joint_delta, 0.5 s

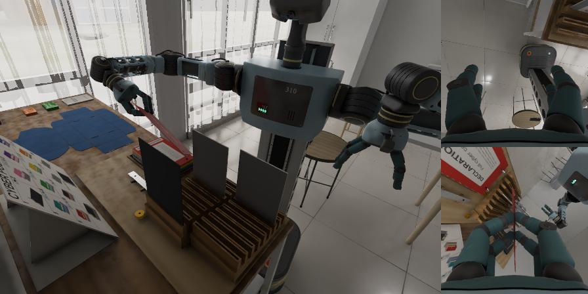R joints 90 94 -85 90 -29 98 50, 369 -369 239, -5 87 -49, -67 34 66, 0, tips 18 -5 130, 19 5 131, -19 5 131, -19 -6 130. L joints 128 91 -95 141 -63 111 -36, 273 298 234, 0 0 -100, 0 -100 0, 112, tips 19 66 131, 19 -66 131, -19 -66 131, -19 66 131. Torso joints 633. Base. Camera 854 209 576, -72 -42 -55, -53 85 5

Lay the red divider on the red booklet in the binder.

R409530407437630502516500t500522487i500465474m500466475r500532475 L500499500500500500500500 B500500500
